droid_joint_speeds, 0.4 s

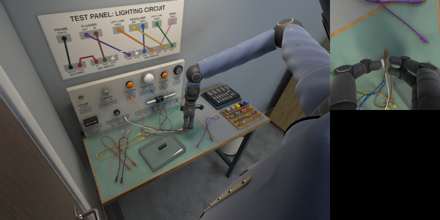R joints 95 55 -123 113 -60 -9 1, 642 -366 60, 2 2 -100, -81 59 -1, 14, tips 0 -19 159, 15 18 160, -15 17 160. Torso joints 870. Base. Camera 110 247 912, 57 -47 -68, -62 -79 3

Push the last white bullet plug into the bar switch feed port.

[-0.20, 0.00, 0.05, -0.09, 0.04, -0.10, -0.19, 0.91, 0.000, 0.000, 0.000, 0.000, 0.000, 0.000, 0.000, 0.000, 0.000, 0.016, 0.000, 0.000, 0.000]
